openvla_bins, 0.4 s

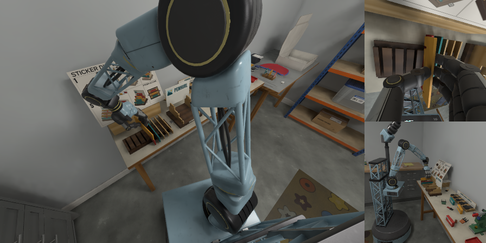R -247 17 710, 24 46 86, 68 -71 18, 0, tips 0 1 169, 30 24 179, 0 24 179, -30 24 179. Base. Camera 1508, 0 -67 -74

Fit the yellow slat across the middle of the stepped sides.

194 105 134 130 74 65 0 128 128 128 128 128 128 128 128 128 128 128 128 128 128 128
